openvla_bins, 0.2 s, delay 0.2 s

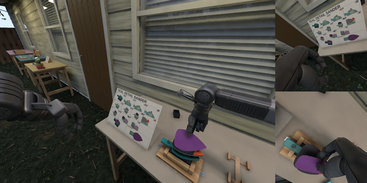R 248 208 519, -35 94 0, 52 20 83, 0, tips 14 41 123, 24 52 125, 6 55 123, -10 43 56, -22 42 51. L -224 135 371, 0 88 47, -17 46 -87, 19, tips 15 -30 124, 24 -63 125, 7 -64 125, -10 -41 66, -21 -39 60. Base. Camera 615, 0 -89 -46

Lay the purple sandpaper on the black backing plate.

131 132 134 128 128 128 0 128 128 128 128 128 128 128 128 128 128 128 128 128 128 128 128 128 128 128 128 128 51 128 128 128 128 128 128 128 128 128 128 128 128 128 128 128 128 128 128
